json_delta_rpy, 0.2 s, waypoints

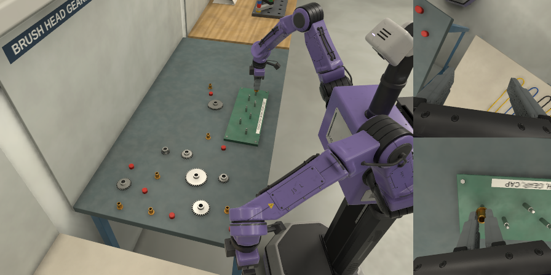R 285 -621 76, 0 0 -100, 9 100 0, 15. L 514 365 241, 0 0 -100, -7 100 0, 94. Base. Camera 618 713 1063, -4 -70 -71, -100 6 -1

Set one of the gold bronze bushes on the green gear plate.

{"right": {"position": {"x": 0.0, "y": -0.1, "z": -7.3}, "grip": 0.00}}
